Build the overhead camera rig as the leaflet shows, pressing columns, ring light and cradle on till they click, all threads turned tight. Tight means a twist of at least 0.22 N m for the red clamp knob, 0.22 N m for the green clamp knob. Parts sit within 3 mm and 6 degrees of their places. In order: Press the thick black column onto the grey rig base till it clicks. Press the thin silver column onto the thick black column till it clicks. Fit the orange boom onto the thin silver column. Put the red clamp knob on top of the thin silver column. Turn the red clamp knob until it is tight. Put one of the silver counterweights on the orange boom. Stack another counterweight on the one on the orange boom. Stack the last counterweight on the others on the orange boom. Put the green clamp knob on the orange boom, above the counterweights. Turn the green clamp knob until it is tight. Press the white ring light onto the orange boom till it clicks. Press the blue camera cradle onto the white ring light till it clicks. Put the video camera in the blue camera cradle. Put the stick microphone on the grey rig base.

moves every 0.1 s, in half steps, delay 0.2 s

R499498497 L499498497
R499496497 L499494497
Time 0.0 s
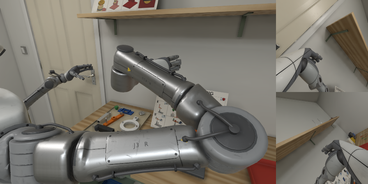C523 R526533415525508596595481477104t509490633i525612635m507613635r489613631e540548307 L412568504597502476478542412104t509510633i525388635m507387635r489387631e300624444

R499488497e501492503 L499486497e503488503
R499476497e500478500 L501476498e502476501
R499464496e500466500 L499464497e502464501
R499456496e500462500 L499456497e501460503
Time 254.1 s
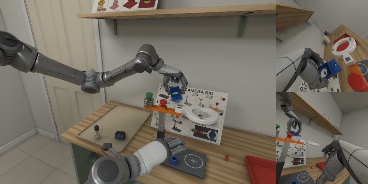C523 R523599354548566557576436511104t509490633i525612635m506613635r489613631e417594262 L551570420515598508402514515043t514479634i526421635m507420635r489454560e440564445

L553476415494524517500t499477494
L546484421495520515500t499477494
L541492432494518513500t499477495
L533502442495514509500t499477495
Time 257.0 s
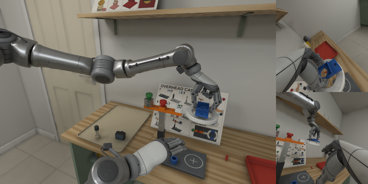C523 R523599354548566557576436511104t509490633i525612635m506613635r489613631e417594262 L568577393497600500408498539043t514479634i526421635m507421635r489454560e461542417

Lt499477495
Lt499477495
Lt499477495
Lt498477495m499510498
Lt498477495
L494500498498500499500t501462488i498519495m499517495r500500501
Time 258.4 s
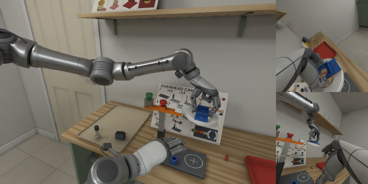C523 R523599354548566557576435511104t509490633i525612635m506613635r489613631e417594262 L567580392499600499409499542041t514478634i525421635m504421635r489454560e460544417

Lt508443471
L497532503t508443471
Lt508443471
Lt508443471
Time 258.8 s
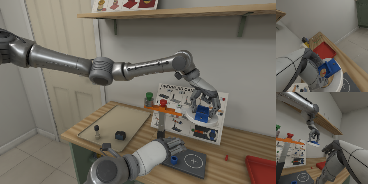C523 R523599353548566557576435510104t509490633i525612635m506613635r489613631e417594263 L567581392499600499409499542041t514478634i523421635m505421635r489454560e460544416

Lt508443471
Lt508443471
L495524502t508443471
L495508502t508443471
L495496502t508443471
L495482502t508443471
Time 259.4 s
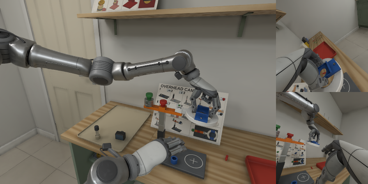C523 R523599354548566557576436510104t509490633i525612635m506613635r489613631e417594263 L567581392498600499409498542041t514478634i523421635m505421635r489454560e461544416

L493478502t508442471
L494480500t508442470
Lt508442470
Lt508442470
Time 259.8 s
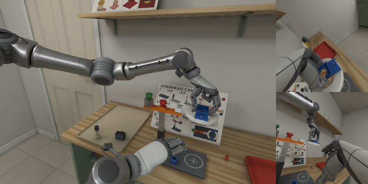C523 R523599354548566557576436511104t509490633i525612635m506613635r489613631e417594262 L567579393498600499409499541041t514479634i523421635m505422635r489454560e460544418

Lt508442470
Lt508442470
Lt509441470
Lt507447476i500528492m501526490
L493496495501504503500t506453482i500524494m501522492
L493498495t505458485i500521495m501519493
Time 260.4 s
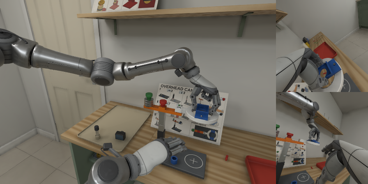C523 R523599354548566557576436511104t509490633i525612635m506613635r489613631e417594262 L567579393499600498409500541041t514479634i523422635m505422635r489454560e460545418

L493500495503504503500t504461487i499520495m500518494
L493500495503504503500t504463488i499518495m500517494
Lt504464489i499517496m500516495
Lt504465490m500515495
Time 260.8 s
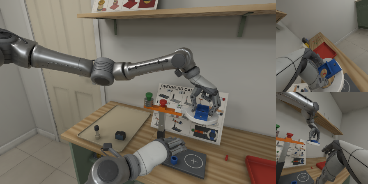C523 R523599354548566557576436511104t509490633i525612635m506613635r489613631e417594262 L567579392498600499410499543042t514480634i525422635m506422635r489454560e460544417

Lt504466490i498516496
Lt505467491
Lt505467491i498515497m500514496
hold
L495496502t505468491
L497496503500498500500t505468491
L496496505500494500500t505468491
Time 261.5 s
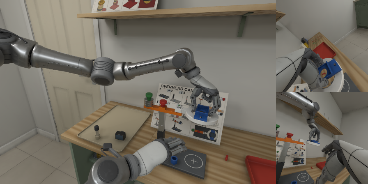C523 R523599354548566557576436511104t509490633i525612635m506613635r489613631e417594262 L567579392498600499410499543042t514480634i525421636m506421635r489454560e460544417

L496496505502494501500
L497496503
L495496502501498503500
hold
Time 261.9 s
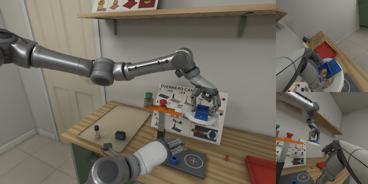C523 R523599354548566557576436511104t509490633i525612635m506613635r489613631e417594262 L567579393498600499408499540042t514479634i525421636m507421635r489454560e460545417

hold
L496496501t505476495i499512498m500511497
Lt502492499i500504499m500504499
Lt500501500i500499500m500499500
hold
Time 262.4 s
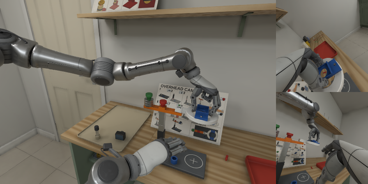C523 R523599354548566557576436511104t509490633i525612635m506613635r489613631e417594262 L567579393498600499408498539043t514480634i525421636m507421636r489454560e460544417

Li500499500m500499500
Lt500501500
Lt500503500i499498500m500498500
Lt499506500i500494500m500494500r500501503
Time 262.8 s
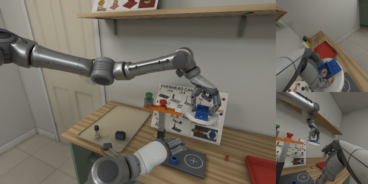C523 R523599354548566557576436511104t509490633i525612635m506613635r489613631e417594262 L567579393497600499408498540047t513482634i525418636m507418636r489454560e460544417

Lt499507499i500490499m500490499r500502506
Lt499504500i501493500m500493500r500502508
Li501498500m500498500r500502507
Lt499503500m500501500r500501505
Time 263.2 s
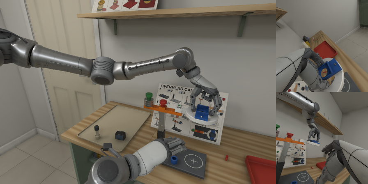C523 R523599354548566557576436511104t509490633i525612635m506613635r489613631e417594262 L567579393497600499408498540060t513486634i525410635m507409635r489456567e460544417

Li500501500
Lt499504500r500500502
hold
L494496500
Lt499504500
hold
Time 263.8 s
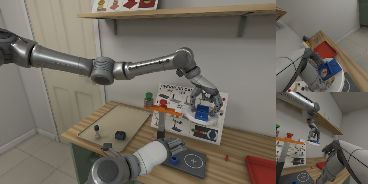C523 R523599354548566557576436511104t509490633i525612635m506613635r489613631e417594262 L567579393497600499408498540060t512487634i526411636m507411635r489457571e460544417

L496494499t500499500
L496476499
L494460498499500497500i500502500m500502500
L481458506498502493500i500501500m500501500
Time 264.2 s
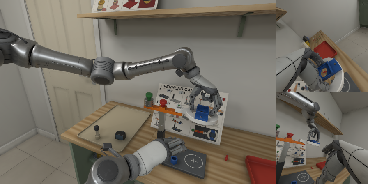C523 R523599354548566557576436511104t509490633i525612635m506613635r489613631e417594262 L567579393497600499408498540062t512489634i526411636m507411635r489457571e461543417

L466468514497502490500t500493500i500503500m500503500r500500499
L456480518496502488500t500499500i500501500m500501500r501500500e470544555
L450490521494502487500t501497500i500504500m500505500
L448498522494502487500t501496500i500505500m500505500
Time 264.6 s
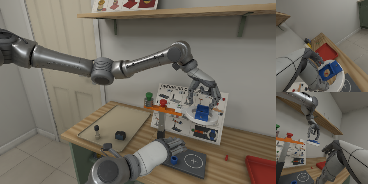C523 R523599354548566557576436511104t509490633i525612635m506613635r489613631e417594262 L563571395503600498409504540057t513485634i526413636m507413635r489457571e456549427

L449502520494502487500t501496500i500505500m500505500
L451506519494502487500t501496500i500505500m500505500r499500500
L456508518494502487500t501496500
L469516510496502492500t500498500m500501500
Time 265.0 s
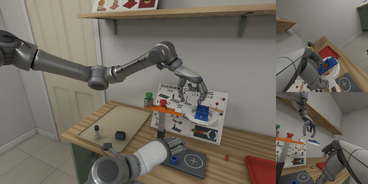C523 R523599354548566557576436511104t509490633i525612635m506613635r489613631e417594262 L553571399513599494410515541048t513482634i526418636m507418635r490457571e446561438

L484520505499502497500t501489498i499506499m500505498r500499498
L494514500t500498500i500501500m500501500r500499500
L497506497500500500500t500493499i500504499m500504499r500500499
Lt499504501i501497500m500498501r500500501
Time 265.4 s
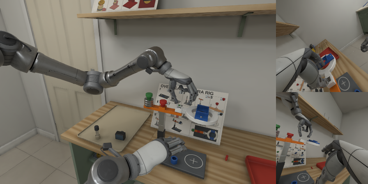C523 R523599354548566557576436511104t509490633i525612635m506613635r489613631e417594262 L548575402518598492411520542035t515474633i525424635m507423634r489456570e441567441

hold
Lr500500501
hold
hold
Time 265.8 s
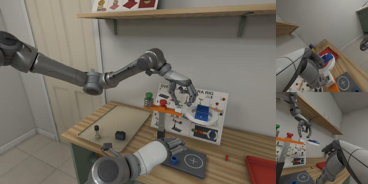C523 R523599354548566557576436511104t509490633i525612635m506613635r489613631e417594262 L548575402518598491411520542039t514477634i526421635m507422635r489456571e441567441

hold
hold
L499498497
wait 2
L497496497
hold
L499500497
L499508496
L499516496
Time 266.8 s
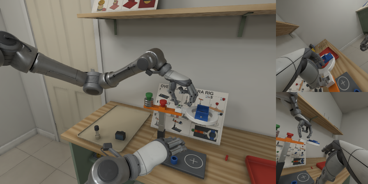C523 R523599354548566557576436511104t509490633i525612635m506613635r489613631e417594262 L548575402518598491411520542041t514478634i526421635m507421635r489456571e441567441

L499520496
L499526497
L498534499
L501534498
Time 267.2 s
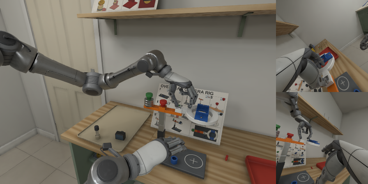C523 R523599354548566557576435511104t509490633i525612635m506613635r489613631e417594262 L548577401519598492411520542040t514477634i526421635m507421635r489456571e441568440

L503534497498500499500
L503526497
L503512497t499504501
L503494497
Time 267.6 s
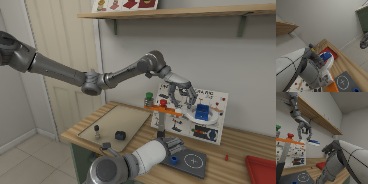C523 R523599354548566557576435511104t509490633i525612635m506613635r489613631e417594263 L548577401518598492411520542039t514476633i526421635m507421635r489456571e441567440

L501474498t499503501
L496456499
L492450497t500499500
L492462499t500498500
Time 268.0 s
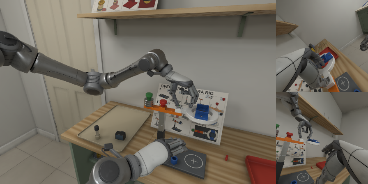C523 R524600354548566557576436511104t509490633i525612635m506613635r489613631e417594262 L549572401519598491412521542043t514480634i526421635m507421635r489456571e442566440

L496480499
L499492497
hold
hold
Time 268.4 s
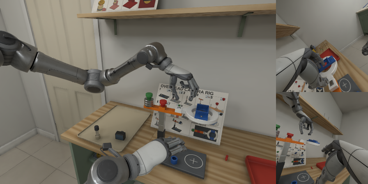C523 R523599354548566557576436511104t509490633i525612635m506613635r489613631e417594262 L549568401519598491412521542041t514478634i526421635m507421635r489456571e443564441

hold
hold
hold
L498498499
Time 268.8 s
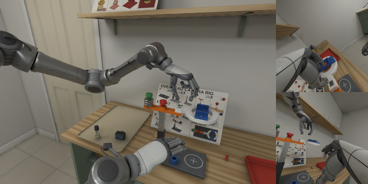C523 R523599354548566557576436511104t509490633i525612635m506613635r489613631e417594262 L549568401519598491412521542041t514478634i526421635m507421635r489456571e443564441

Lt499503501i499495502m500504498
Lt498513502i497485503m499518486
Lt496524500i494475501m499529467
Lt496527498i493478499m500526457
Lt497520497i494482496m501513464
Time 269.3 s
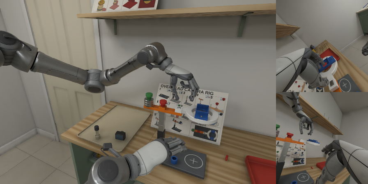C523 R523599354548566557576436511104t509490633i525612635m506613635r489613631e417594262 L549568401519598491412521542048t512486636i524410638m506434627r489456571e443564441

Li496492497m501504481
Lm501502492
Li499496499m500500495
L494496498m500499496
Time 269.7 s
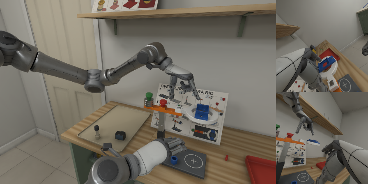C523 R523599354548566557576436511104t509490633i525612635m506613635r489613631e417594262 L549568401519598491412521542071t509509633i517392636m506454585r489456571e443564441

L481486493503500499500
L463478491503500497500t500499500i500499500
L433490485503502492500i500501500
L408508479499504489500t501497500i500503501
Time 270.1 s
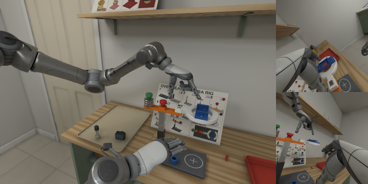C523 R523599354548566557576436511104t509490633i525612635m506613635r489613631e417594262 L547567401520598492412521542073t509510633i516388634m507453580r489456571e441565442

L395524479498504489500
L393534478498504489500t501497501
L396542481498502487500t500497501
L401550485500502487500t500491502i500506502m500500499r500500499
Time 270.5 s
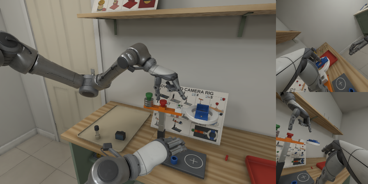C523 R523599354548566557576436511104t509490633i525612635m506613635r489613631e417594262 L528569397528596491415529543068t509506633i517391635m507453580r489456571e426578448

L407558493504500489500t500499500i499500500m500499500r500501500
L411566505510496491500t501498500i500502500m500500501e397560498
L419572519518492491500t500500499i500502499m500500501r500500501
L426574530523490493500
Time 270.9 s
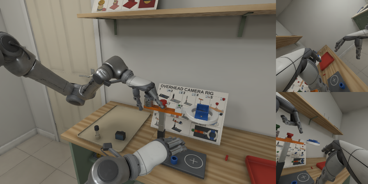C523 R523599354548566557576436511104t509490633i525612635m506613635r489613631e417594262 L508580395537593493418536544063t510502635i516393636m507453580r489457571e404592450

L436570537528486497500t501498500i500503500
L446566541534484501500t501497500i500505500
L452560541535486502500t501496500
L457556540535486502500i500504500
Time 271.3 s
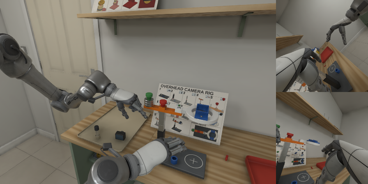C523 R523599354548566557576436511104t509490633i525612635m506613635r489613631e417594262 L492597404540590517415530542058t510500634i516398636m507453581r489457572e386599449

L459554539535484502500t501497500i500503500
L460552537535484504500i500503500m500500499r500500499
L459554539535486504500t500488500i500512500m500500497r500500497
L459554539535486504500t500499500i500501500m500500499r501500500
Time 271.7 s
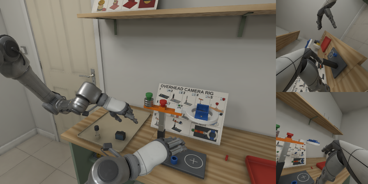C523 R523599354548566557576436511104t509490633i525612635m506613635r489613631e417594262 L484608413537584540410520540052t511496634i516403636m507453581r489457572e375601448

L461556539535486504500t500498500i500502500r500500501
L464558536535488504500t500503500i500496500m500500502
L467556533530490504500m500500501
L473552529525490502500
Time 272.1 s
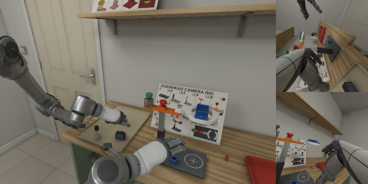C523 R523599354548566557576436511104t509490633i525612635m506613635r489613631e417594262 L475621424528569566406507533046t512492634i516407636m507453580r489457571e366603446

L483548526519492500500e490500499
L489542519515496501500
L495534515510498501500
L499528510
